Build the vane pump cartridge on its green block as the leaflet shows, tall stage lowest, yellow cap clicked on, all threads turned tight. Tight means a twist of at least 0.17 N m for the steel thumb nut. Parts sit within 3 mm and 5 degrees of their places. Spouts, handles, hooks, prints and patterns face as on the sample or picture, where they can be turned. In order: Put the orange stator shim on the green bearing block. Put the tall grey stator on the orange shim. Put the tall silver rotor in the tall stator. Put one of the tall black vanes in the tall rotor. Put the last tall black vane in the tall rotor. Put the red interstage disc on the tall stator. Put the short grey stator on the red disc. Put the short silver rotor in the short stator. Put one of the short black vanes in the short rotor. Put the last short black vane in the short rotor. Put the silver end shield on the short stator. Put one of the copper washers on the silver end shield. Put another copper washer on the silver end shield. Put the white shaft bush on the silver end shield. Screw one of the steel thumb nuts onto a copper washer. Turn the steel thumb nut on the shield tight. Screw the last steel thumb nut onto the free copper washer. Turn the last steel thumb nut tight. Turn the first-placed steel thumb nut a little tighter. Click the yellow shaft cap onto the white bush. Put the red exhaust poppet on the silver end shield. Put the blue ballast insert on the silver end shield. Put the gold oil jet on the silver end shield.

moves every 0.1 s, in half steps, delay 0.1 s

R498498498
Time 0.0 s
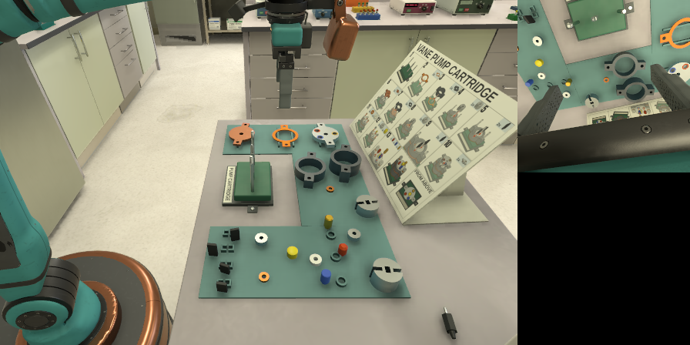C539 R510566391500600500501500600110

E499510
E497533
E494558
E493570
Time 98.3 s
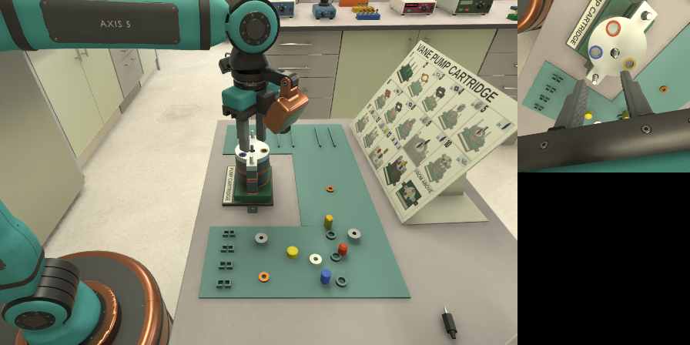C539 R495591380500600500563500577032

R507542371500480500500
R508550374500482500500
R507556375499482498500
R507560377499480498500
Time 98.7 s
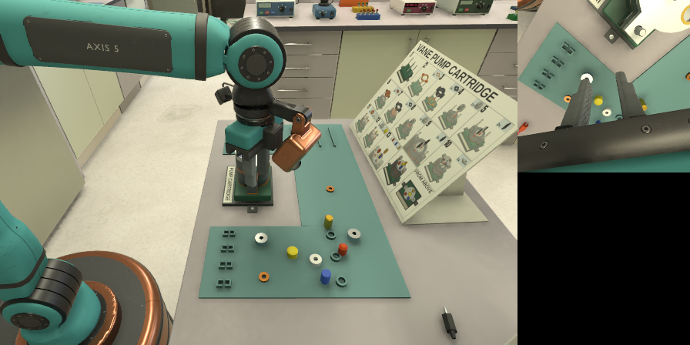C539 R497597360500600501555500584031

R507560377499480498500
R507562379498480501500
R508564383498482501500
R508566394498484501500
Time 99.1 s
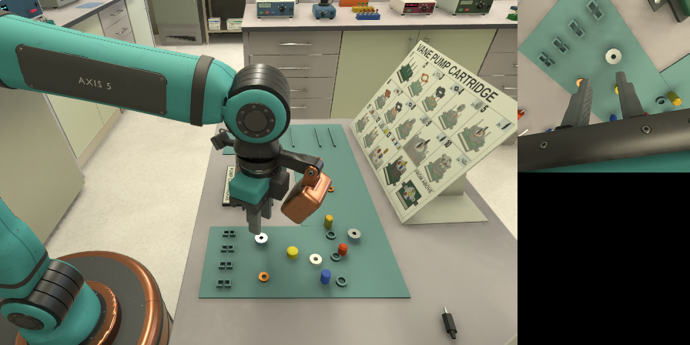C539 R499607340500600501545499589031

R504564422499488498500
R501556455
R498538481
hold
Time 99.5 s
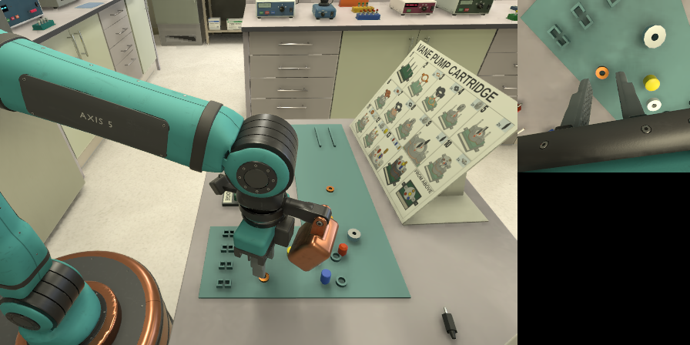C539 R500618328500600501539499592031

hold
hold
hold
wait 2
R498510501
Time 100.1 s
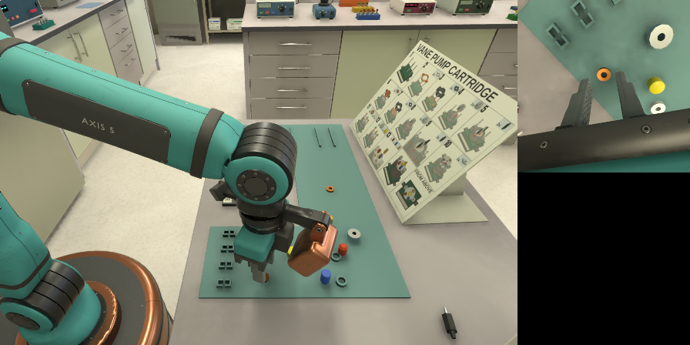C539 R500619327501600500539499592031

R498522501
R498530501
R498530501498500501500
R498520501
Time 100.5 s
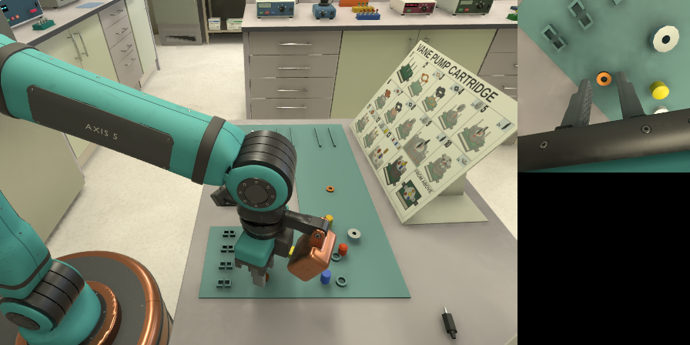C539 R500623327500600500539500592031

R498512501
hold
hold
hold
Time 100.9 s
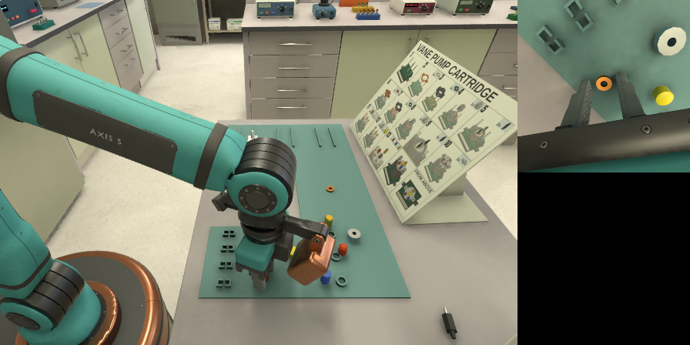C539 R500625327500600500539500592031

R498498501500500500482
hold
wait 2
R500496500500500500493
hold
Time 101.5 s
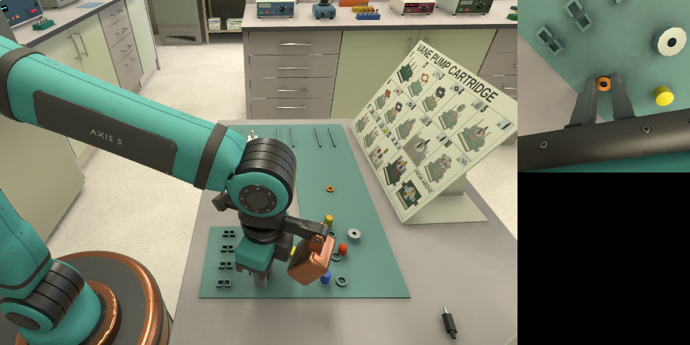C539 R500625328500600500539500592017

R497498499500500500504
R497498499
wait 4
R498480501
R497460503
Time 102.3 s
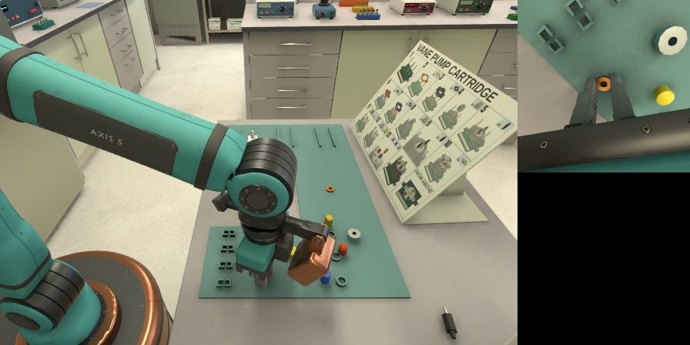C539 R500625327500600500539500592017

R497436514
R496422532
R495418561
R493420586
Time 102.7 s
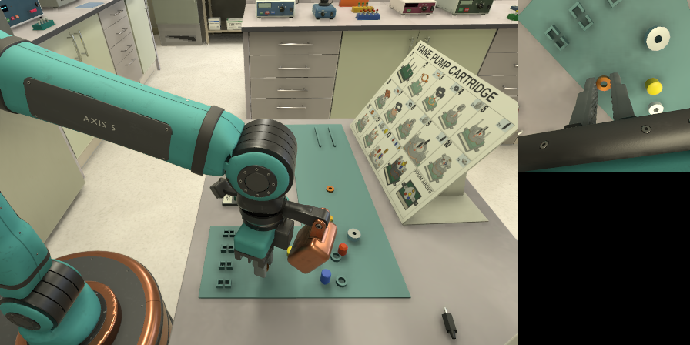C539 R500617329500600500539500592017

R490422604
R490424613
R489426616
R491428617
